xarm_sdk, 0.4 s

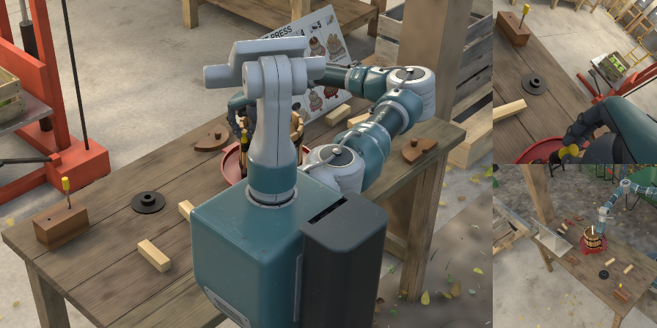R 541 -421 227, -1 1 -100, 94 34 0, 8, tips 14 33 125, 24 54 125, 6 58 125, -10 42 58, -22 40 53. Base. Camera -553 643 1258, 57 -56 -59, -70 -71 0
arm.set_servo_cartesian([541.2, -421.2, 226.9, -179.8, -0.7, 109.8])
arm.set_gripper_position(74)
arm.move_thumb(14.4, 32.8, 124.7)
arm.move_index(23.9, 54.2, 125.2)
arm.move_middle(6.4, 58.2, 125.5)
arm.move_ring(-10.0, 41.6, 58.5)
arm.move_little(-21.7, 40.5, 53.2)
base.move(0.0, 0.0, 0.0)

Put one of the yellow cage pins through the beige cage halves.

arm.set_servo_cartesian([540.7, -421.3, 219.7, -179.8, -0.7, 109.8])
arm.set_gripper_position(0)
arm.move_thumb(14.0, 38.7, 123.3)
arm.move_index(23.5, 52.9, 124.7)
arm.move_middle(6.2, 53.7, 123.7)
arm.move_ring(-10.1, 41.6, 58.4)
arm.move_little(-21.2, 41.0, 52.8)
base.move(0.0, -0.1, 0.0)
